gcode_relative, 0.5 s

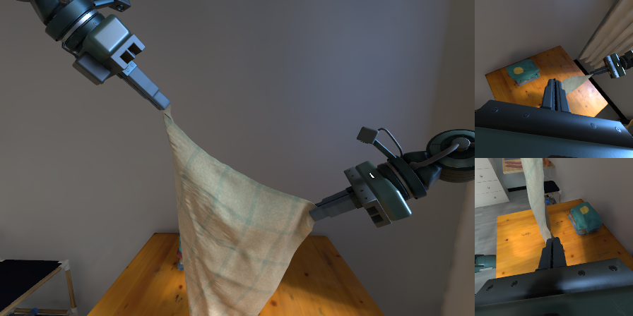R 461 -148 1103, 32 77 -55, 95 -24 21, 2. L 480 135 1302, 55 -53 -65, -70 -71 -1, 2. Base. Head 0 10. Camera 122 0 1265, 98 0 -18, 0 -100 0

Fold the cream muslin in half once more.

T1 G91 G1 X-17.4 Y-11.6 Z32.7 A-10.9 B-3.8 C0.1 S2.9
T2 G91 G1 X-18.2 Y23.7 Z-23.5 A5.5 B2.2 C-14.7 S2.9
